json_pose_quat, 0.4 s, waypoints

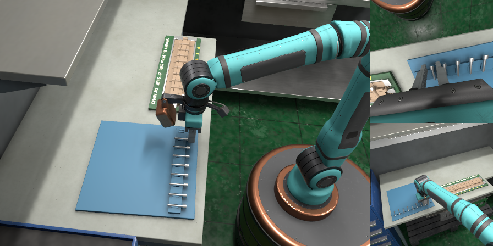R 580 74 41, 0 0 -100, 10 99 0, 23. Camera 684 813 896, -7 -68 -73, -100 6 5
{"arm": {"position": [0.580, 0.074, 0.041], "rotation": [0.002, 0.052, 0.999, 0.001], "gripper": 0.023}}

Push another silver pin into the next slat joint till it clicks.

{"arm": {"position": [0.581, 0.073, 0.026], "rotation": [0.002, 0.056, 0.998, 0.002]}}
